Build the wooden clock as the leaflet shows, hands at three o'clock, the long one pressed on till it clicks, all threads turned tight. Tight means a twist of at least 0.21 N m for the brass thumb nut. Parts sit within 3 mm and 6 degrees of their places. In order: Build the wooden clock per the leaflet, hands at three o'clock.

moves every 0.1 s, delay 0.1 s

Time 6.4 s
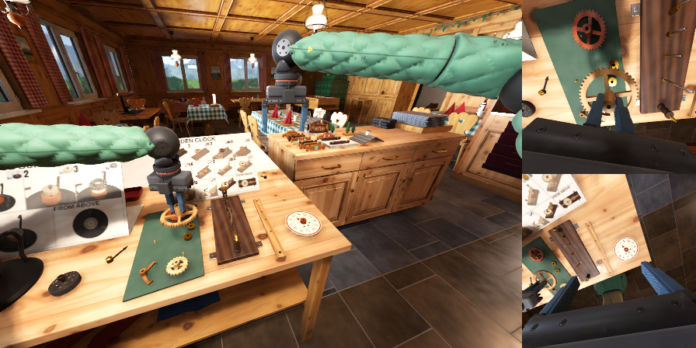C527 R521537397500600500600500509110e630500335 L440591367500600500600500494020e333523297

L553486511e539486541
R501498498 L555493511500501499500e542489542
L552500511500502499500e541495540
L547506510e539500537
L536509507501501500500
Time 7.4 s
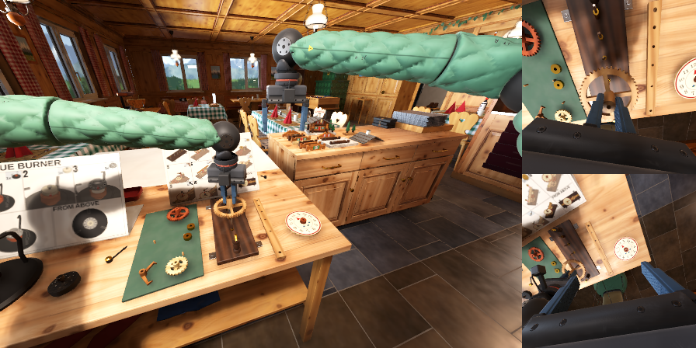C527 R521537397500600500600500509110e630499335 L477591375500600500600500490020e363514325

hold
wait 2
L498499499
hold
L499499499
hold
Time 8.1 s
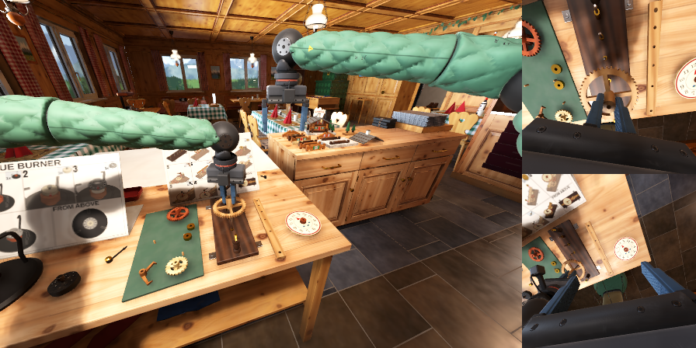C527 R521537397500600500600500509110e630499335 L476591375500600500600500490020e362515325

hold
L500499499
L500500499
L500501499
L500502499
L499503499
L499503499
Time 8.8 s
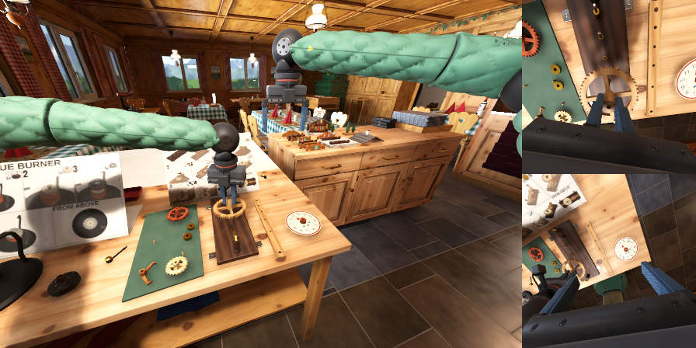C527 R521537397500600500600500509110e630499335 L476592375500600500600500490020e362515326

L500503499
L500502499
L500501499
hold
hold
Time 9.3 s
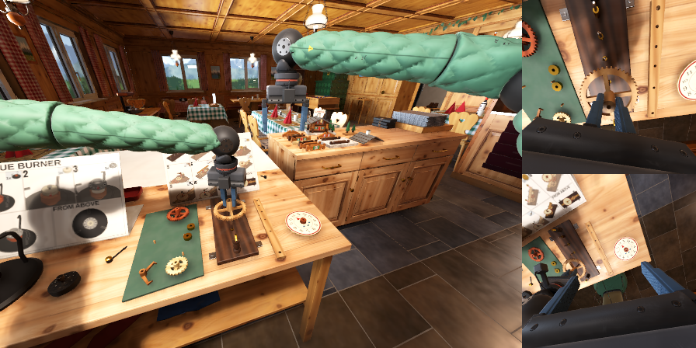C527 R521537397500600500600500509110e630499335 L476594375500600500600500490020e362516326

hold
L499509499
L499521499e502512507
L500530499e503516509
L500532499e504518510
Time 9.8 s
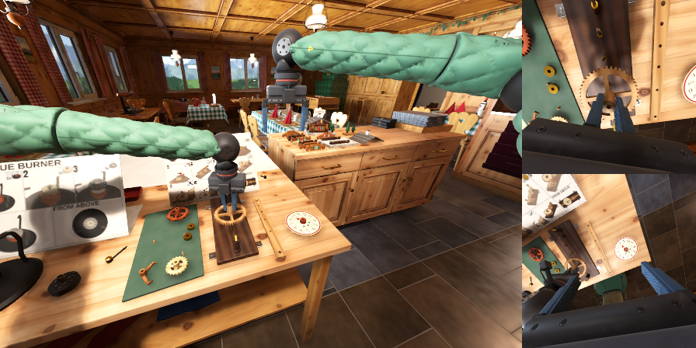C527 R521537397500600500600500509110e630499335 L476600375500600500600500490020e362518327

L499531499e503520510
L499528499e503518509
L500520499
L500512498
L500504499
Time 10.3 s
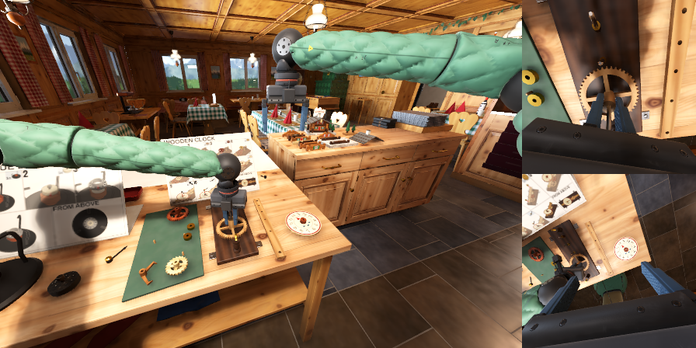C527 R521537397500600500600500509110e630499335 L476615375500600500600500490020e363525330

L500500499
hold
hold
L500499499500500500514
hold
hold
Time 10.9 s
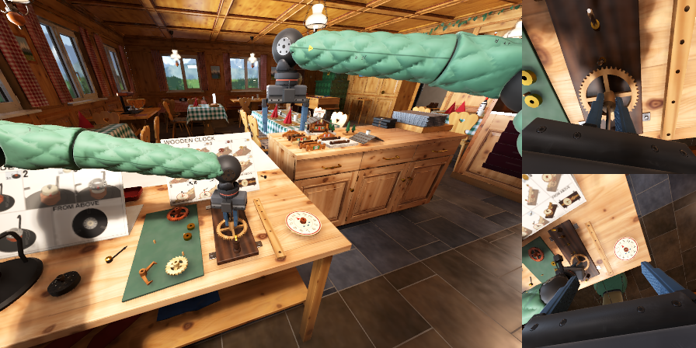C527 R521537397500600500600500509110e630499335 L476615375500600500600500490030e363526331

hold
L499494499
L499487499
L500475499
L500463499e501487496
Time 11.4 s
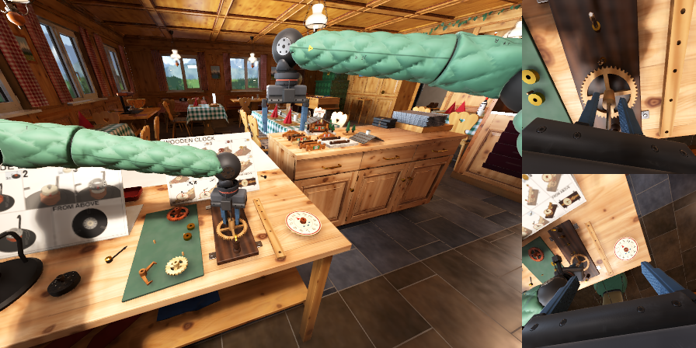C527 R521537397500600500600500509110e630499335 L476612375500600500600500490034e363525330

L497457500500502500500e499484493
L493458501500503500500e495486491
L484464504500504500500e490493489
L472470509500505500500e484498486
L461479513499506500500e478504483
